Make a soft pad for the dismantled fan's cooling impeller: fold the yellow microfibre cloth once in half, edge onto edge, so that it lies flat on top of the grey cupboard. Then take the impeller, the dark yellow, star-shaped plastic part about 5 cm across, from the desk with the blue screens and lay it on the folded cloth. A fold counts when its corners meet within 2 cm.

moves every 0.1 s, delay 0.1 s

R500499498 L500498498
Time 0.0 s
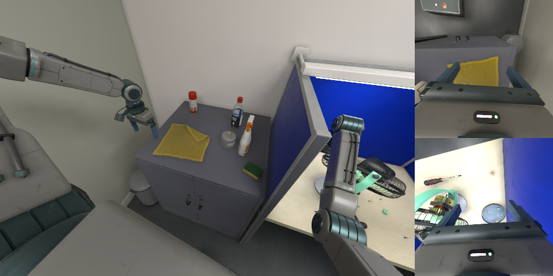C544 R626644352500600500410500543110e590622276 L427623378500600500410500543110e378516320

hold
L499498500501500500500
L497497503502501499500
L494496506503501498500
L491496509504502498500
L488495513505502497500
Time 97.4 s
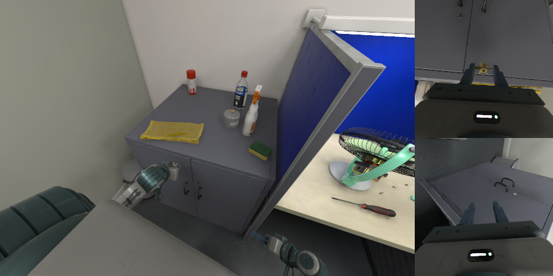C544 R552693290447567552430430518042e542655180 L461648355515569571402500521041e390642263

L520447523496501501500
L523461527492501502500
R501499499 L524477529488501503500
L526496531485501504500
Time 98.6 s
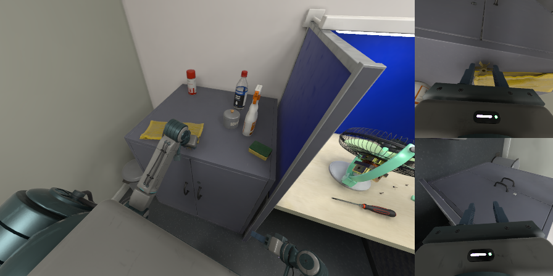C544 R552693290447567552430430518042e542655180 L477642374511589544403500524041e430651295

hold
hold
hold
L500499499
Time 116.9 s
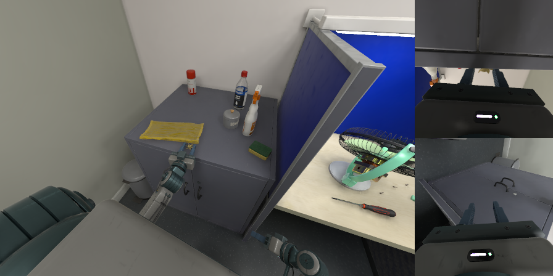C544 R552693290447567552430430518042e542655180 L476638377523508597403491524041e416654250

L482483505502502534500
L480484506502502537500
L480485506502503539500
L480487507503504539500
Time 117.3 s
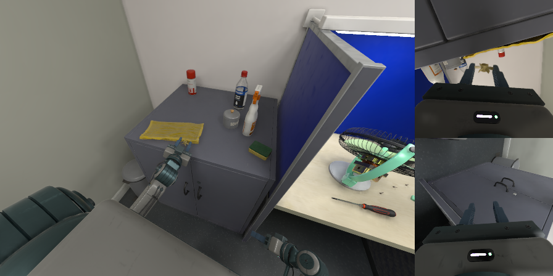C544 R552693290447567552430430518042e542655180 L471633379521515597414456526041e405650258

L481488507503506539500
L481489508503507539500
L481489509503507538500
L480489510503507538500
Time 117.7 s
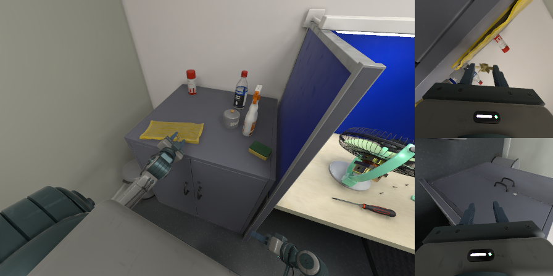C544 R552693290447567552430430518042e542655180 L463629382520522595451418529041e392642268

L480490510503507538500
L481491510504507539500
L482492511504507539500
L482493511503508538500
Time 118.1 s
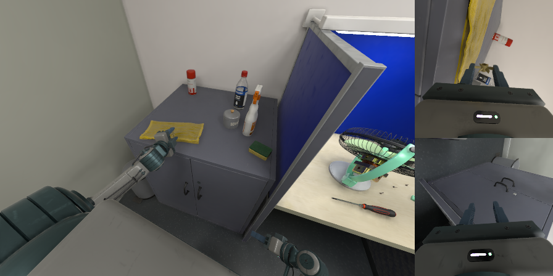C544 R552693290447567552430430518042e542655180 L457627386517527595491405528041e381633276

L482494512502509538500
L482496513502510538500
L482498514502511538500
L482499515502511538500
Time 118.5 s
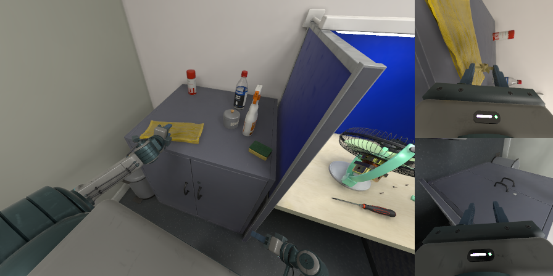C544 R552693290447567552430430518042e542655180 L450625391514531594539411524041e373622284

L482499515501511537500
L482501516501511537500
L483502517501512537500
L484505518501512538500
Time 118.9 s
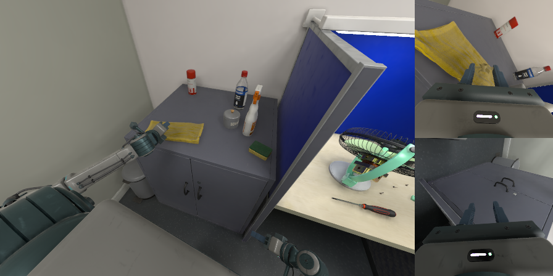C544 R552693290447567552430430518042e542655180 L443626398512537592581442513041e368614289

L485507518501512538500
L487512519499512536500
L489517519498511534500
L493519517498509526500
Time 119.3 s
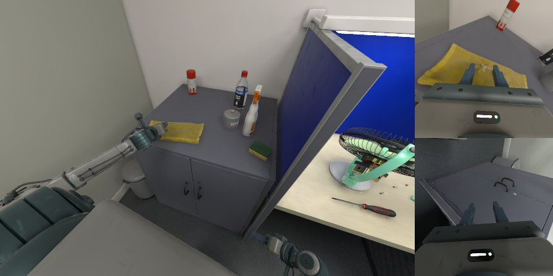C544 R552693290447567552430431518042e542655180 L438630405508542590599483499041e371616291

L496520512499506518500
L498518507500503510500
L500515504
L500512501
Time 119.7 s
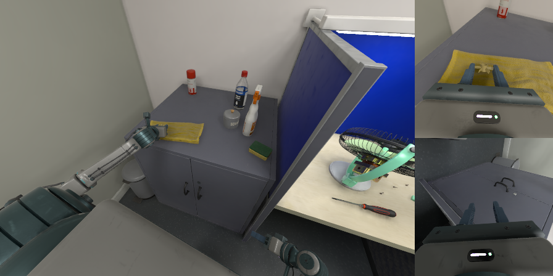C544 R552693290447567552430431518042e542655180 L436637408506544590600499494041e377623290

L500508500
L500505499
hold
hold
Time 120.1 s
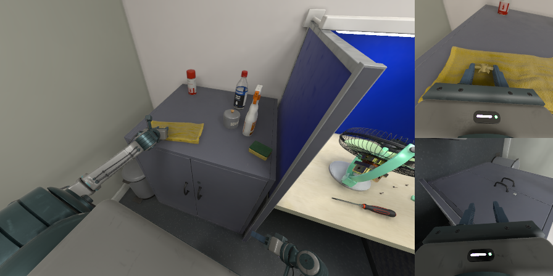C544 R552693290447567552430431518042e542655180 L436641409505544590600500494041e378625289

hold
hold
hold
L501497499
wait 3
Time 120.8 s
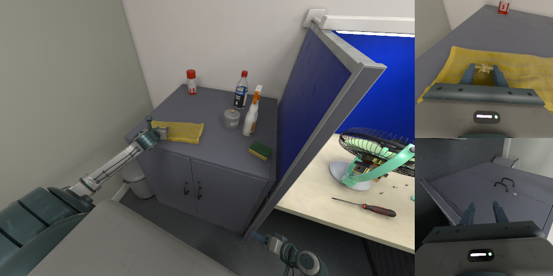C544 R552693290447567552430430518042e542655180 L437640409505544590600500494041e378625289

L501498498500501500515
hold
hold
L500498499
hold
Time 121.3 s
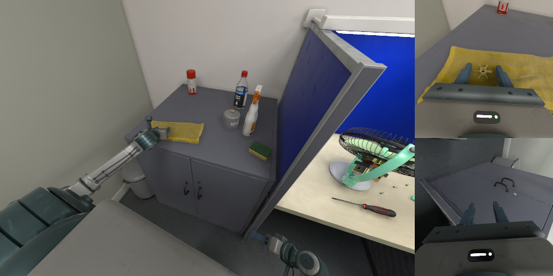C544 R552693290447567552430430518042e542655180 L437640409506544590600500493056e378625289

hold
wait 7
L500493497
L501487494
L501480490
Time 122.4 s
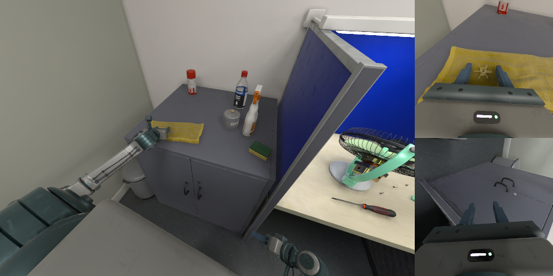C544 R552693290447567552430430518042e542655180 L437639408506544590600500493056e376623290

L502476484500499500500
L505475474
L508476463500498500500
L511477454500498500500
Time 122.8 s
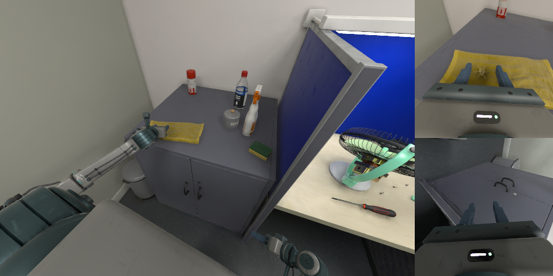C544 R552693290447567552430430518042e542655180 L438631400505544590600500495056e370615290

L512477449500497500500
L512478449
L512479453500498500500
L509484463500498500500
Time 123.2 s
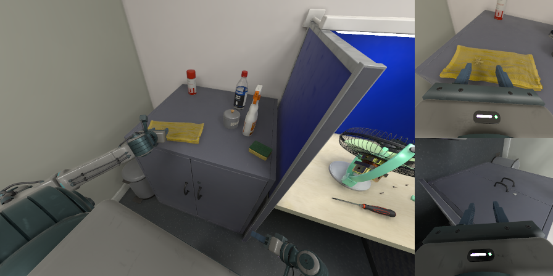C544 R552693290447567552430430518042e542655180 L442623383502544590600500497056e364608288

L506488475
L503494486
hold
hold
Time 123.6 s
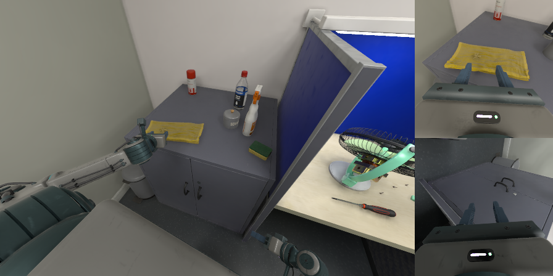C544 R552693290447567552430431518042e542655180 L444621377501544590600500499056e363607287

hold
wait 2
L501498499
hold
hold
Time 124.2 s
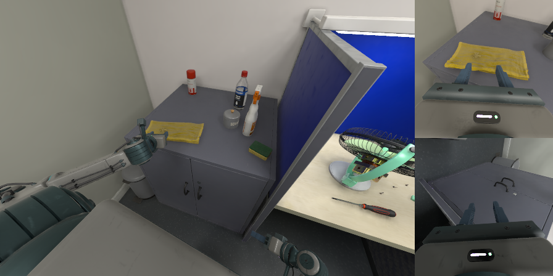C544 R552693290447567552430430518042e542655180 L444621377501544590600500499056e364608287

hold
hold
hold
hold
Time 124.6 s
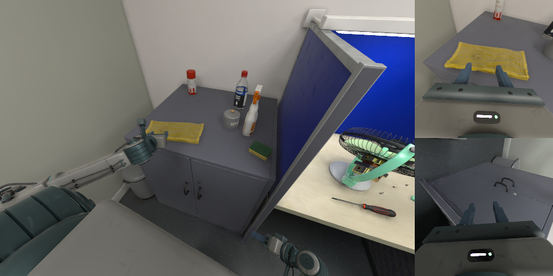C544 R552693290447567552430430518042e542655180 L444621377501544590600500499056e364608287

hold
hold
hold
hold
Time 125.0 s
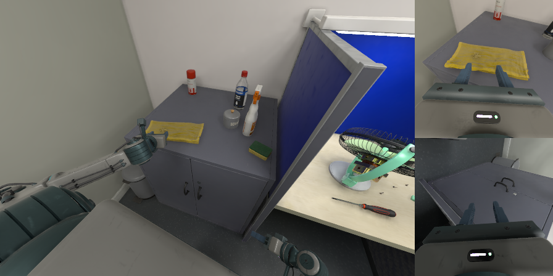C544 R552693290447567552430430518042e542655180 L444621377501544590600500499056e364608287

done
